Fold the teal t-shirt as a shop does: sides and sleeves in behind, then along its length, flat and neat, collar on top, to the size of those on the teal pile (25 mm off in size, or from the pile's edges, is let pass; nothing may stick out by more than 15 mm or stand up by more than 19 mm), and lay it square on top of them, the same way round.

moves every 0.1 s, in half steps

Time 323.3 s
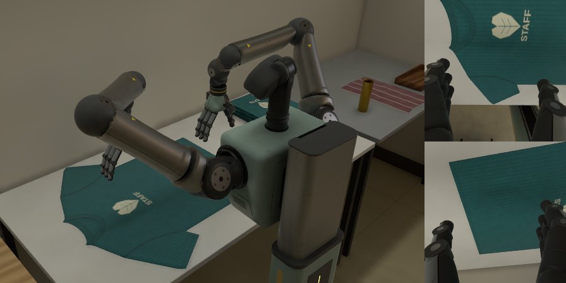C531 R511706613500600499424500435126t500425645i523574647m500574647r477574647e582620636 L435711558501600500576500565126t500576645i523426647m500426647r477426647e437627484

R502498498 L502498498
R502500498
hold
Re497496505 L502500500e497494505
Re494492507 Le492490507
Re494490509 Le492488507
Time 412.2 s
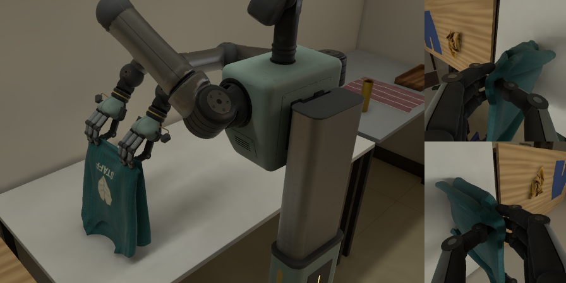C531 R446686526454577456445436447005t500492642i523509645m500515646r477509645e519637619 L413686558454577456556564553004t500507642i523491645m500485647r477491645e444580537

R507458504e503472507 L508458502e521474496
R509458504 L507458504e525472499
R510458502 L507458504
R508458502 L507458504
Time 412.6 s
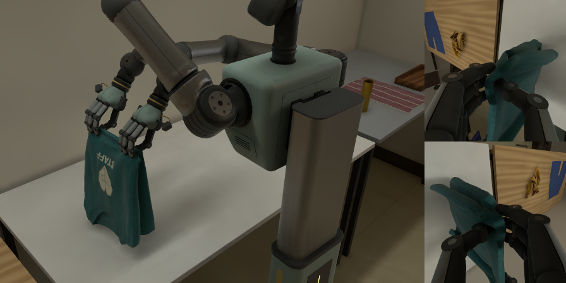C531 R447677527454577456445436447005t500492642i523509645m500515646r477509645e520631620 L414678559454577456556564553004t500507642i523491645m500485647r477491645e448574535

R505458503 L507458504
R505462503 L507462504e521480498
R506476501 L506476501
hold
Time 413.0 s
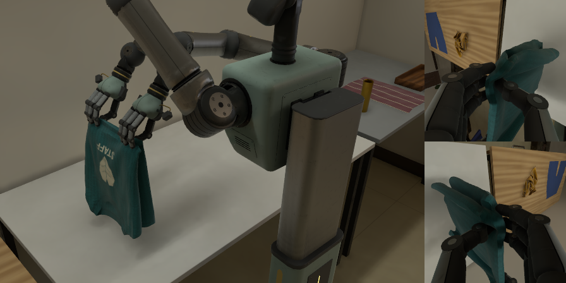C531 R448670527454577456445436446005t500492642i523509645m500515646r477509645e520627620 L415670560454577456556564553004t500507642i523491645m500485647r477491645e452570533

hold
hold
hold
hold
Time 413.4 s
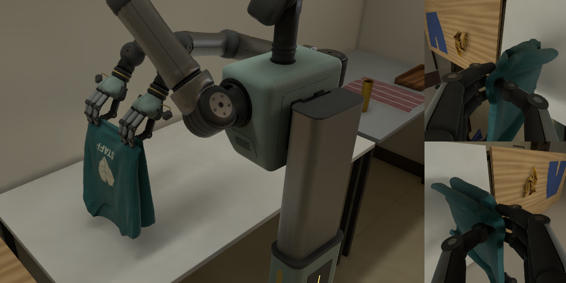C531 R447670527454577456445436446005t500492642i523509645m500515646r477509645e520626620 L415670560454577456556564553004t500507642i523491645m500485647r477491645e452570533

hold
hold
R504498501
hold
hold
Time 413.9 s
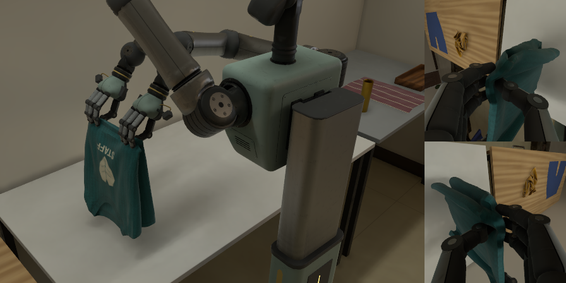C531 R448670527454577456445436446005t500492642i523509645m500515646r477509645e520627620 L415670560454577456556564553004t500507642i523491645m500485647r477491645e452570533

hold
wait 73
R508496510502498498500 L505496507502496498500
R512496521505494495500 L505496515505494495500
R514496530508492493500 L504496519508492493500
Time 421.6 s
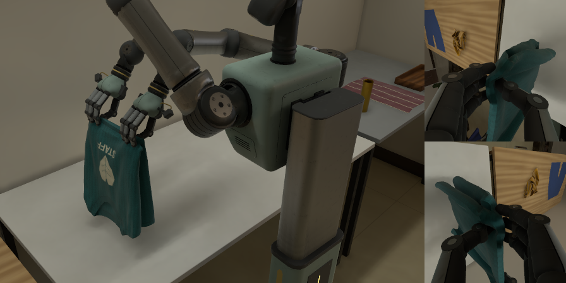C531 R449669529456579456445438444005t500492642i523509645m500515646r477509645e520625621 L415670561457579456556562556004t500507642i523491645m500485647r477491645e451570533

R514498531508490491500e510466510 L506498522508490491500
R516498532510490490500e512454511 L506498522510490492500
R517496536510490490500e512458509 L506498522510490490500e502500502
R519496539510488490500t500510496e514458509 L507496524512488490500e503500505
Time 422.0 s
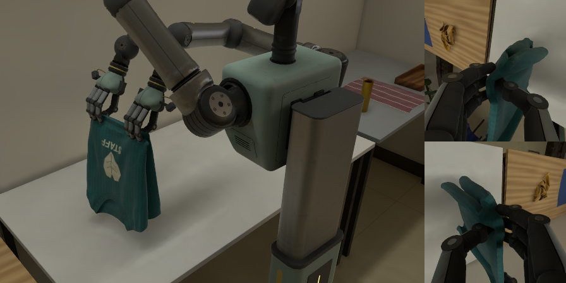C531 R451670537465584459445446436005t500492642i523509645m500515646r477509645e523617623 L416670566466584459555554564004t500507642i523491645m500485647r477491645e450571533

R520494541512488490500e515450505 L509496526512488490500t500489495
R520496543514488491500e514456503 L508496528512488490500
R519496545514486491500t500511495e514456501 L508496528514486491500
R520496549515486489500i500495499m500489497e516452499 L508496528514484491500m500512496
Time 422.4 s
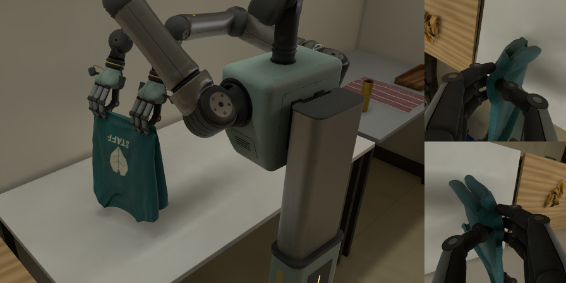C531 R455669547475590465449457426005t500492642i523509645m500515646r477509645e526607624 L417670572476590464552543574004t500507642i523492645m500485647r477492645e449572532

R522496550515486489500r500495499e513456495 L508496528516484491500
R524498550517484489500r500495498e514458493 L512498529517484489500
R526496552516484491500t500512494i500495498m500489496e517448489 L514496530516484491500r500506498
R525496554518484492500i500495498m500489496r500495498e517450487 L514496531518484492500
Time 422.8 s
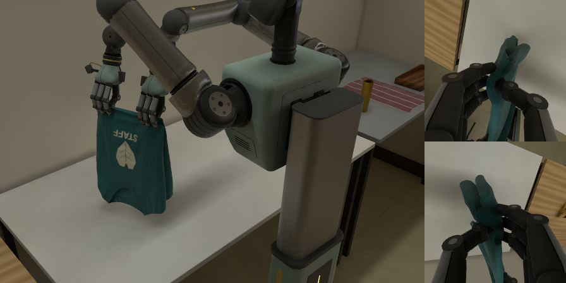C531 R459669558486595473455470416005t500492642i523508645m500514647r477508645e530596622 L419670579487595473544530584004t500508642i523492645m500486647r477492645e446574530

R527496557518482492500r500495498e516452483 L516496532518484492500
R527496555518482492500i500495498e518452481 L516498530518482492500
R529496557518482493500e516458483 L519498528518482493500
R531498556518482493500 L521496527518482493500
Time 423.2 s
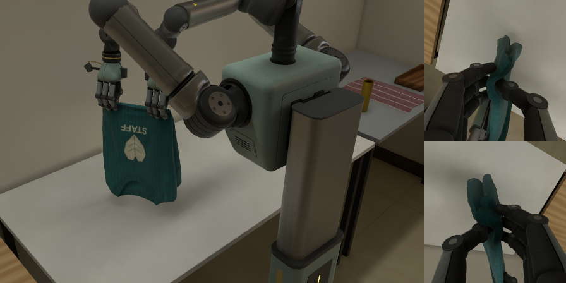C531 R465669571495599485466484407005t500492642i523508645m500514647r477508645e534586619 L422670586495599485534515593004t500508642i523492645m500486647r477492645e442576526

R531498556518480493500 L525496528518480493500i500505498
R533498556520480494500e520462484 L525498526517480495500
R534496554519482496500e524456483 L528498524517480497500
R536496552517482497500e524468493 L530496523517480497500i500505498
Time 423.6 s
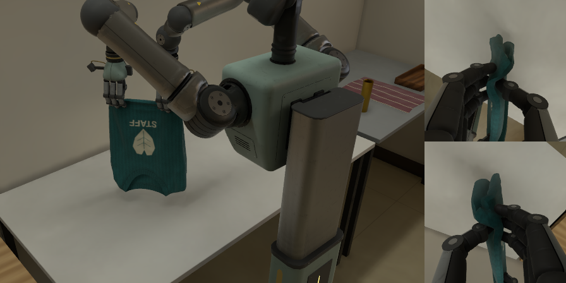C531 R471669584500600499480499402004t500492642i523508645m500514647r477508645e539578617 L427670593500600498520502598004t500508642i523493645m500486647r477492645e437579521

R538498553515480497500e522478501 L532496523517480497500
R538498553515480497500 L534498521517480497500t500488494
R538498551515480499500m500489496 L537498520515480499500
R541498549515480499500 L539498516513480499500
